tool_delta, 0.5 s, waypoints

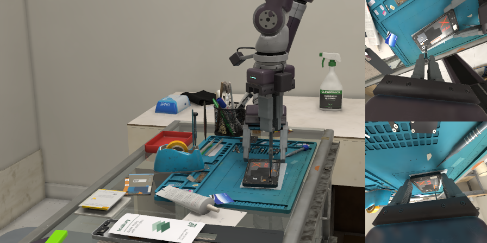R 177 461 1357, -12 80 -59, 98 0 -19, 74. L 173 349 1234, 0 100 1, 81 -1 59, 14. Base. Camera 486, -1 26 96, 100 3 0

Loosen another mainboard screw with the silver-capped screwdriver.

R500500500500500500494 L500501497500499605486 B500500500
